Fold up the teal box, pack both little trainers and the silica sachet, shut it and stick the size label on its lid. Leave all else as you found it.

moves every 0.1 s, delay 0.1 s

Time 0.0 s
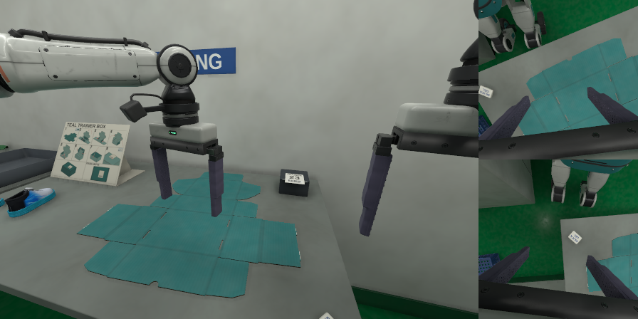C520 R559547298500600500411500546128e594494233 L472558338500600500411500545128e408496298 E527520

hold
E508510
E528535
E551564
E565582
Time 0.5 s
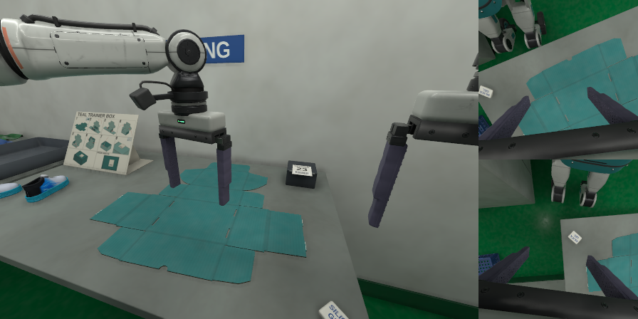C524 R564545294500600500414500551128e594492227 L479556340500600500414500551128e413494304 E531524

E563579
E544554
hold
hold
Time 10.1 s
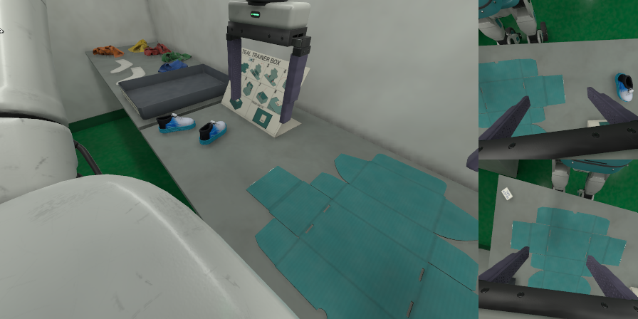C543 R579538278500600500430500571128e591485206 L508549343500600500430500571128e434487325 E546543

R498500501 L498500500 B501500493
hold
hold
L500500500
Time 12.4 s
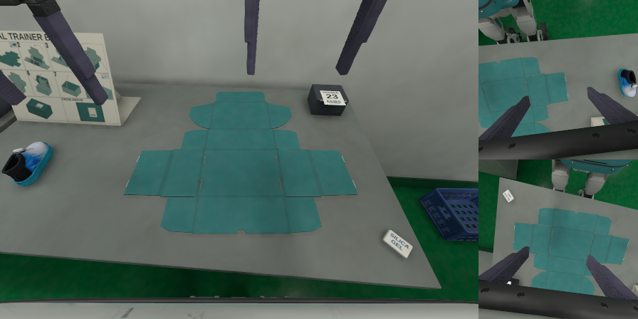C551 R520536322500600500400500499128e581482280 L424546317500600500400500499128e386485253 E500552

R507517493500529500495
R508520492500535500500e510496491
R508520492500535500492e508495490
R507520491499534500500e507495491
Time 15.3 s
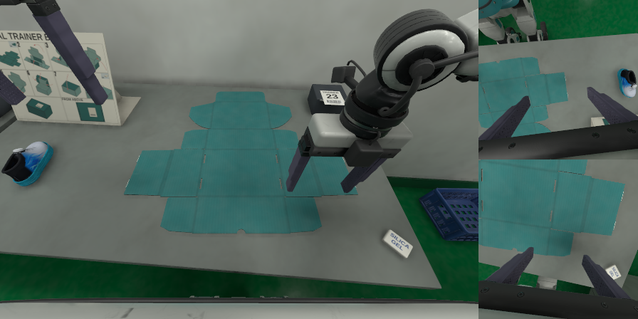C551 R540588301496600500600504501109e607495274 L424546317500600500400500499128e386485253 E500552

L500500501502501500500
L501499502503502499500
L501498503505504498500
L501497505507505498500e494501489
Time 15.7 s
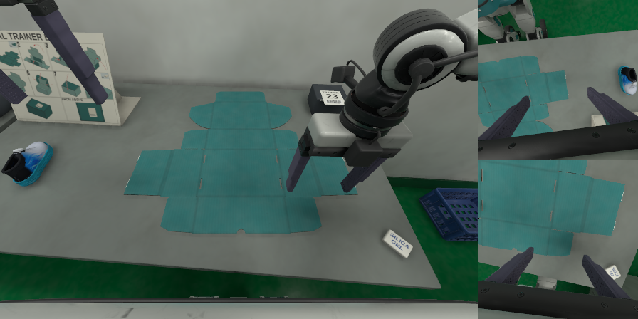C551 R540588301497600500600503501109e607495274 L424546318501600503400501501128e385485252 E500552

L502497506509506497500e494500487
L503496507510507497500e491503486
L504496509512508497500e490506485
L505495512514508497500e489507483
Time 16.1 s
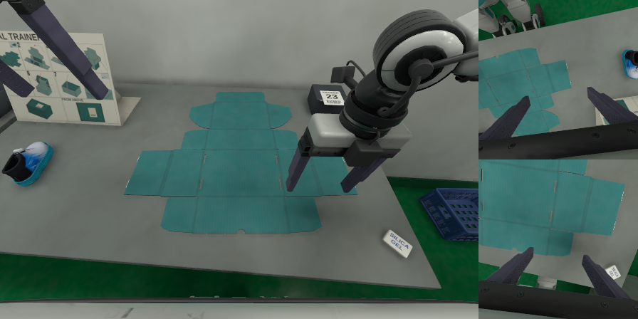C551 R540588301497600500600503501109e607495274 L425544322507598520401504514128e381487245 E500552

L505494514516508496500e489508482
L505494517516507496500e489508483
L503494520517505495500e489510485
L503493522517504495500e490509485
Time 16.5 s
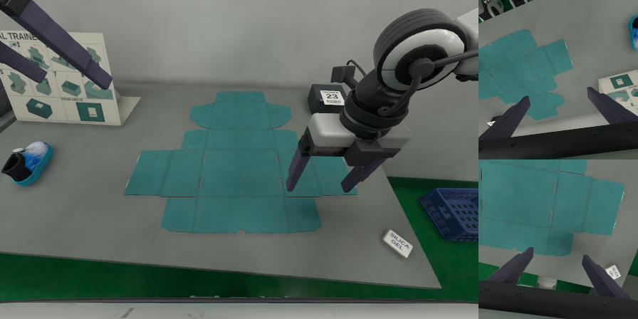C551 R540588302497600500600503501109e607495274 L427542328514591539403505524128e377489240 E500552

L503492522518503494500e491510486
L503491523518502494500e491511486
L504489523519503493500e491512488
L505486522519503492500e491513488
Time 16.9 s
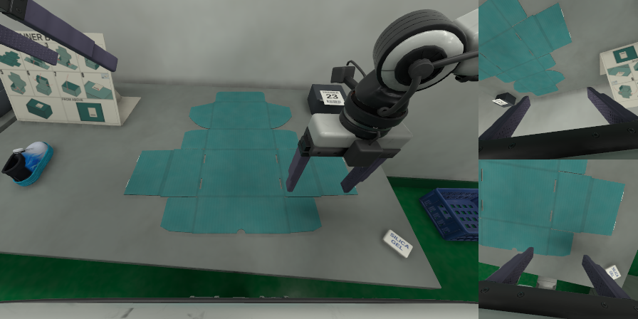C551 R540588301497600500600503501109e607495274 L428538338524576561405506530128e373493234 E500552

L507484520520503491500e491514488
L508482517520503489500e490518489
L510479514519502484500e488523491
R500500500 L510478512518500477500e487528493
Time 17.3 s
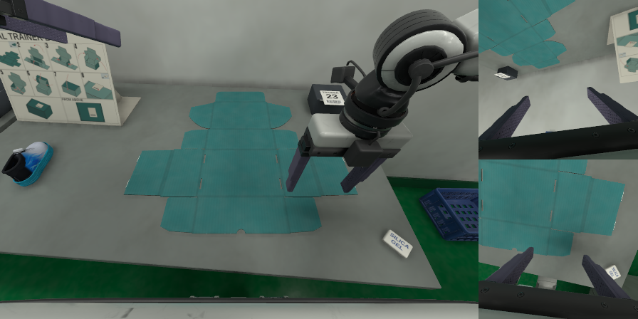C551 R540588301496600500600504501109e607495274 L432531346537550578408511537128e369500229 E500552

L511479509514499470500e487534497
L513482504509501466500e488537500
L515485499505503464500e490537503
L518486493502506464500e492539506
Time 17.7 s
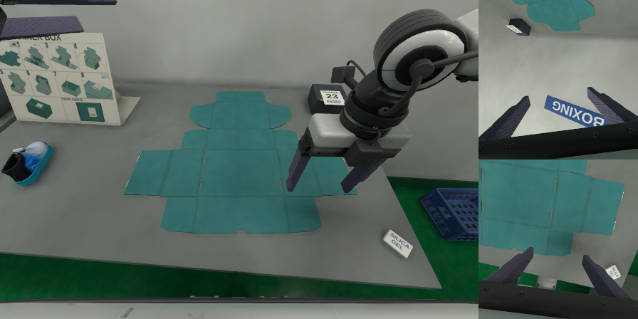C551 R540588301497600500600503501109e607495274 L437522349552514584420544541128e364514227 E500552

L522487487500511464500e493539505
L526487482499515465500e496537507
L529487475498518466500e499537510
L533487467497523467500e500539510
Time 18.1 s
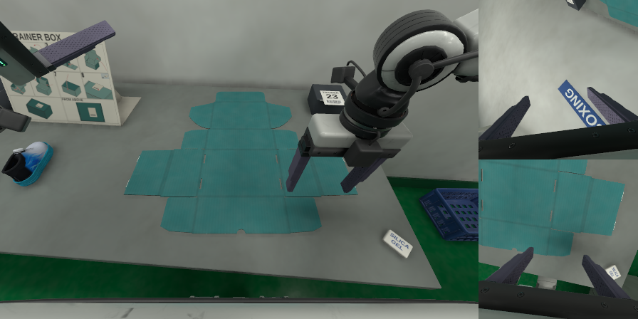C551 R540588301497600500600503501109e607495274 L449516341567478571470579553128e361535231 E500552

L535487458496527469500e503537511
L538486449499531474500e506536515
L536488446506530484500e508533518
L529491452517522497500e508523519
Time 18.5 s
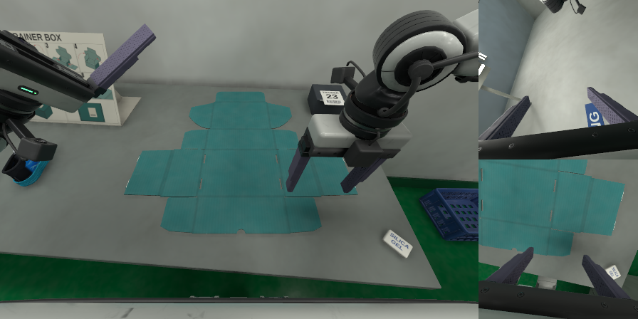C551 R540588301497600500600503501109e607495274 L465510320578450539524580554128e363551238 E500552

L521497467530508510500
L515503483540495519500
L511508495546488522500
L508513502547487523500e503495515
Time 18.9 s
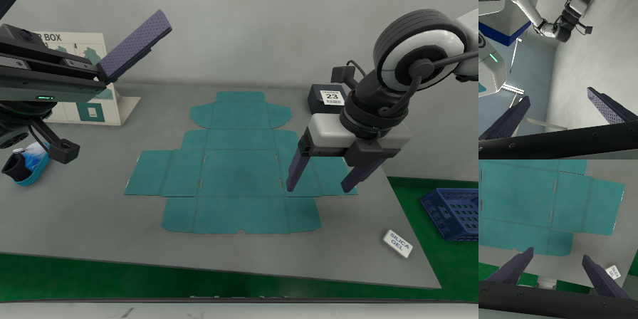C551 R540588301497600500600503501109e607495274 L472510311588454515512552585128e365554243 E500552

L508517505545489523500e502491515
L511522502543493522500e503491516
L517529492539500522500e504493517
L524539479535507523500e506495519
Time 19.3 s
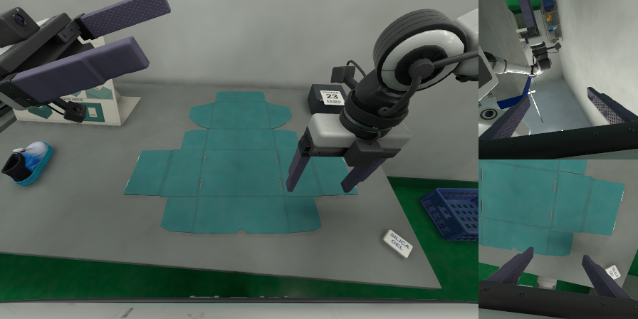C551 R540588301497600500600503501109e607495274 L478520310599484501495480598128e367551252 E500552

L527549468530514524500e508495522
L524557460526519525500e509492524
L516562460524521526500e510491524
L506562466523521527500e511490524
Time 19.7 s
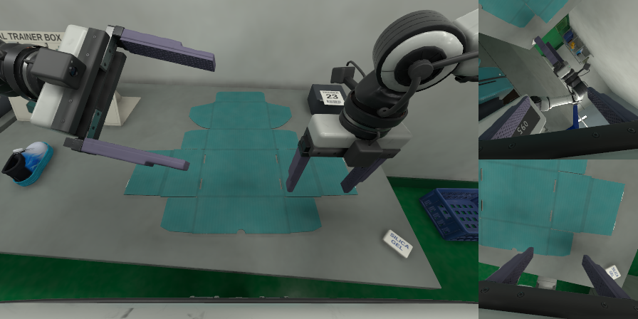C551 R540588301497600500600503501109e607495274 L487541297596519480527448581128e370549259 E500552

L497560475522519527500e510487522
L489556485521518526500e510484521
L482550492520517525500e512485520
L478544499519515524500e512485518
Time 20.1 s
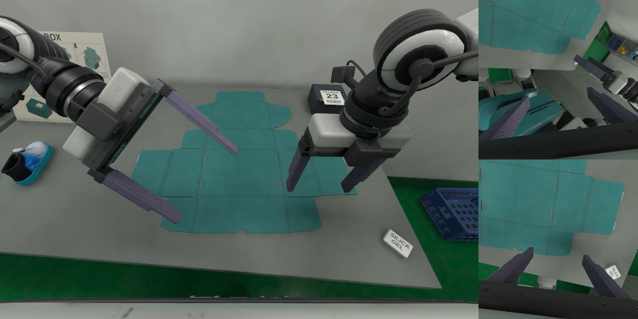C551 R540588301497600500600503501109e607495274 L485566287572562468569446549128e374544269 E500552

L475538505518513523500e510483515
L474531510517511522500e510484514
L474524513515510520500e509485512
L474518515514508518500e508486509
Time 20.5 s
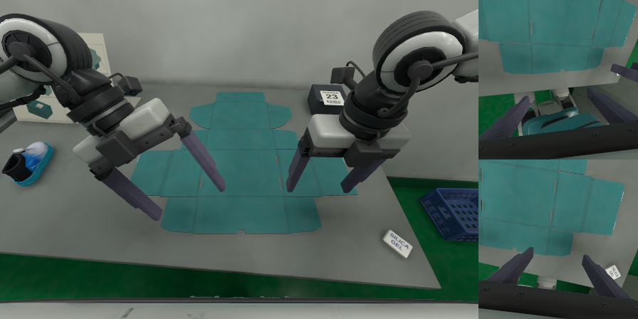C551 R540588301497600500600503501109e607495274 L474582290540589477591464521128e379538276 E500552

L476513515513507516500e506487507
L478510514511506514500e508489507
L481506514509505513500e505490506
L484503513508504511500e505490505
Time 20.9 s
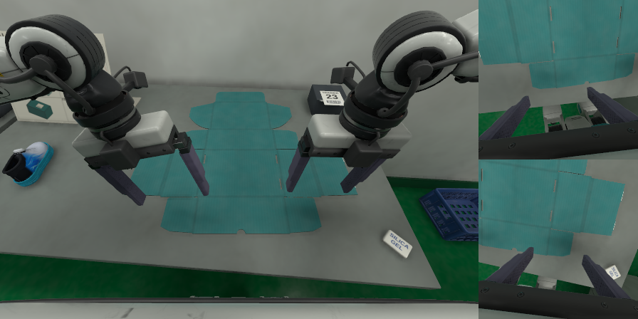C551 R540588301497600500600503501109e607495274 L463588297514599493599487505128e382531280 E500552

L487502510506503508500e504492503
L491501507505502506500e502495502
L495500505503501504500e502495502
L498500502e501498501
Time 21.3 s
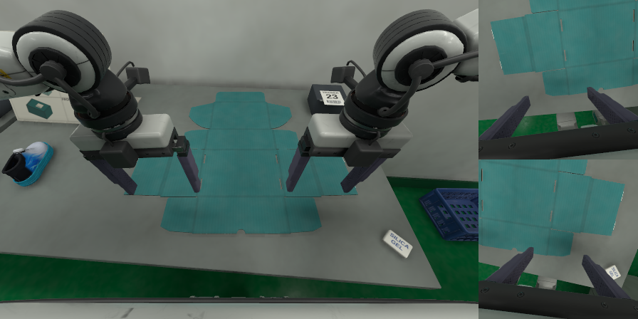C551 R540588301497600500600503501109e607495274 L458588301504600500600496501128e384528281 E500552

hold
hold
hold
R500522500e501513510 L501522500501500500493
R499544500e501527520 L502543500501500500486
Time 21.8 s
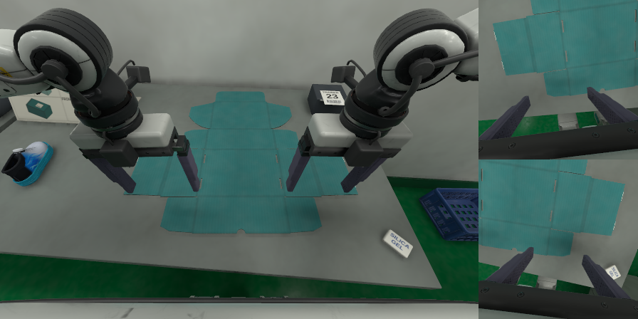C551 R540588301497600500600503501109e607495274 L458588301504600500600496501128e384528281 E500552

R499552500e501536523 L503552501
R498549500501500500500e499534520 L504550501500501500482
R499544500e499533516 L503544499
R499537500e500528512 L502537499
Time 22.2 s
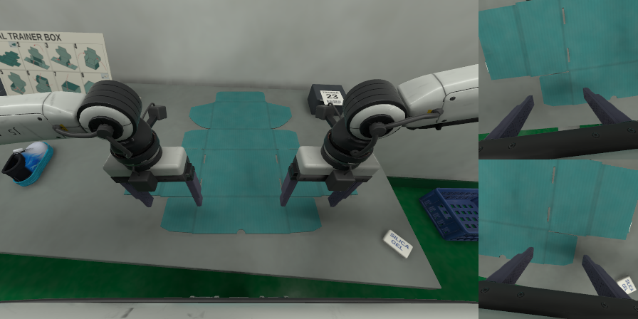C551 R539608301497600500600503501109e607509283 L460608301503600500600497501110e385538282 E500552

R499526500 L501526500
R500516500 L500516500
R501507500 L500507500
R500502500
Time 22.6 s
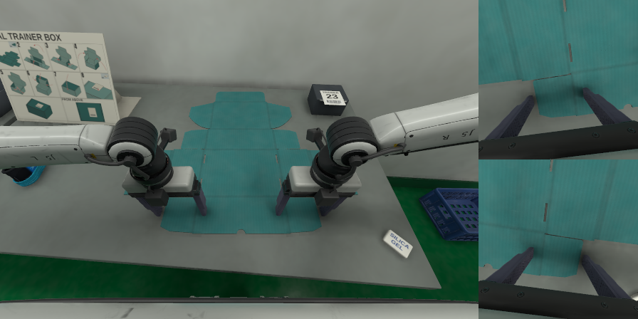C551 R539621301497600500600503501109e606518287 L460621301503600500600497500110e386543283 E500552

hold
hold
R497502500 L503501500
R494501500 L505501500
